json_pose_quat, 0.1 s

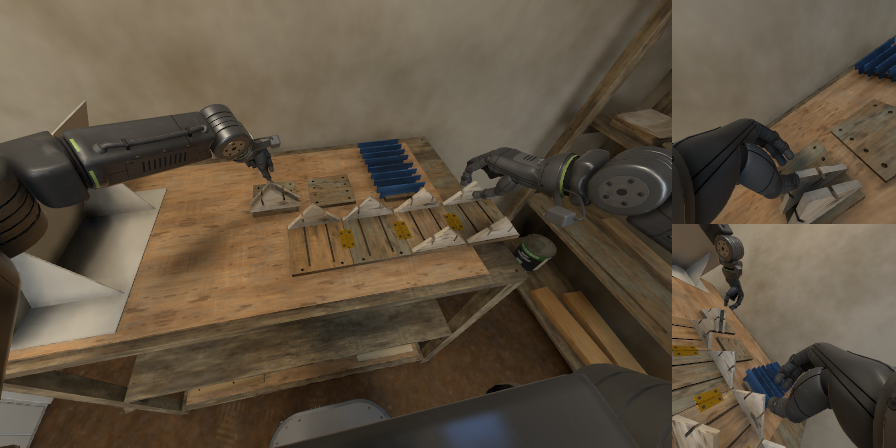R 437 -341 200, 38 17 -91, 82 39 42, 17, tips 13 25 104, 20 54 105, 6 54 105, -8 34 55, -18 33 50. L 660 53 119, 0 -18 -98, -100 2 -1, 17, tips 12 -24 104, 20 -54 105, 6 -54 105, -8 -34 55, -18 -33 50. Base. Head -11 50. Camera 130 -17 526, 63 -12 -77, -19 -98 0
{"right": {"position": [0.437, -0.341, 0.200], "rotation": [0.116, 0.525, 0.824, 0.178], "gripper": 0.017, "thumb": [0.013, 0.025, 0.104], "index": [0.020, 0.054, 0.105], "middle": [0.006, 0.054, 0.105], "ring": [-0.008, 0.034, 0.055], "little": [-0.018, 0.033, 0.050]}, "left": {"position": [0.660, 0.053, 0.119], "rotation": [0.062, 0.698, -0.711, 0.064], "gripper": 0.017, "thumb": [0.012, -0.024, 0.104], "index": [0.020, -0.054, 0.105], "middle": [0.006, -0.054, 0.105], "ring": [-0.008, -0.034, 0.055], "little": [-0.018, -0.033, 0.050]}, "base": [0.000, 0.000, 0.000], "head": [-0.192, 0.872]}

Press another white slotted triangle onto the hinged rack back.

{"right": {"position": [0.437, -0.340, 0.200], "rotation": [0.115, 0.525, 0.824, 0.179], "thumb": [0.013, 0.024, 0.104], "middle": [0.005, 0.053, 0.105], "little": [-0.017, 0.032, 0.050]}, "left": {"position": [0.662, 0.054, 0.114], "rotation": [0.061, 0.700, -0.709, 0.064], "gripper": 0.018, "thumb": [0.012, -0.025, 0.104], "little": [-0.018, -0.032, 0.049]}}
